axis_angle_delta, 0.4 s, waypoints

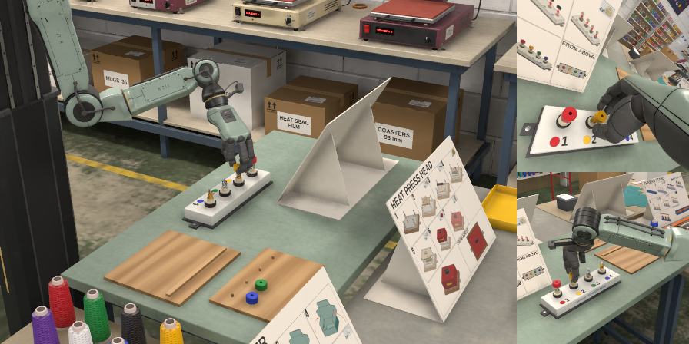R 455 269 100, -1 0 -100, 92 -40 -1, 32, tips 19 31 149, 30 82 150, 8 83 150, -13 48 75. Base. Camera 1587 -1248 988, -52 74 -43, 82 57 -2

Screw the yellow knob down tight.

position: -0.1 -0.3 0.0; rotation: 0.01 0.00 1.00 31.9; gripper: 3.3; thumb: 0.0 0.0 0.0; index: 0.0 -0.1 0.0; middle: 0.0 -0.1 -0.1; ring: -0.1 0.0 0.3
base: 0.0 0.0 0.0
